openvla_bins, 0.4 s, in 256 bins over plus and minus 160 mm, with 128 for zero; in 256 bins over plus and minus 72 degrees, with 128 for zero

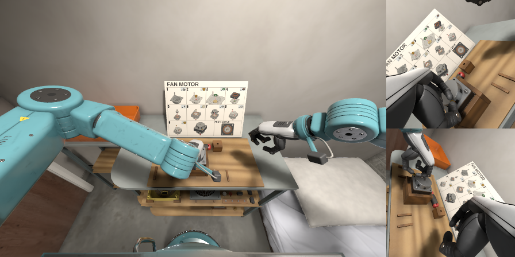R 234 65 449, 0 68 73, -64 -56 52, 5, tips 17 32 107, 18 61 108, 7 43 74. L 10 124 486, 0 68 73, -22 71 -67, 0, tips 18 -35 106, 19 -56 108, 6 -44 65. Base. Head 0 47. Camera 575, 0 -68 -73

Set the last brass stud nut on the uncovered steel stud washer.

128 128 128 128 128 128 13 128 128 128 128 128 128 128 128 128 152 126 141 128 144 146 0 128 128 128 128 128 128 128 128 128 128 128 128 128 128
